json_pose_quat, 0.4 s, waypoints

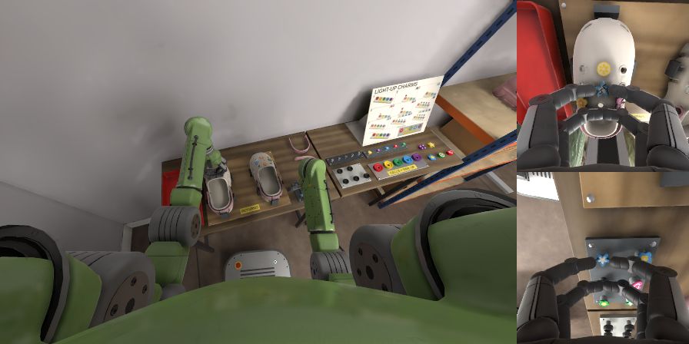R 394 -260 14, 3 -17 -99, 98 18 0, 16, tips 18 -16 131, 18 16 131, -18 6 130, -18 -6 130. L 487 152 106, -12 -2 -99, 19 -98 0, 15, tips 19 14 132, 18 -17 132, -18 -5 129, -18 5 129. Base. Head -5 60. Camera 98 -6 776, 50 -4 -87, -9 -100 0
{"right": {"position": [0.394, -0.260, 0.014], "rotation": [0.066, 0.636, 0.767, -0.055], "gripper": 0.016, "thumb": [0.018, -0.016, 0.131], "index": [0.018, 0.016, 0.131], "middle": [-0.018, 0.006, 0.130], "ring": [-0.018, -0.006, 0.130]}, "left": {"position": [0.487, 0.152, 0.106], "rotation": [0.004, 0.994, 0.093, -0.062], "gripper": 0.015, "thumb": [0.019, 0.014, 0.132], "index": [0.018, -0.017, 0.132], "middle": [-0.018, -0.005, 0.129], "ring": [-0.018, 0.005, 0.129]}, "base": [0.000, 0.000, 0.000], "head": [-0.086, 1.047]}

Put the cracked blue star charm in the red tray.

{"right": {"position": [0.406, -0.253, 0.041], "rotation": [0.061, 0.618, 0.782, -0.058], "gripper": 0.001, "thumb": [0.018, -0.005, 0.124], "index": [0.018, -0.002, 0.121], "middle": [-0.018, -0.007, 0.122], "ring": [-0.018, 0.007, 0.122]}, "left": {"position": [0.487, 0.152, 0.103], "rotation": [0.005, 0.994, 0.093, -0.060], "gripper": 0.000, "thumb": [0.019, 0.000, 0.121], "index": [0.018, 0.006, 0.118], "middle": [-0.018, 0.012, 0.117], "ring": [-0.018, -0.012, 0.118]}, "head": [-0.083, 1.046]}
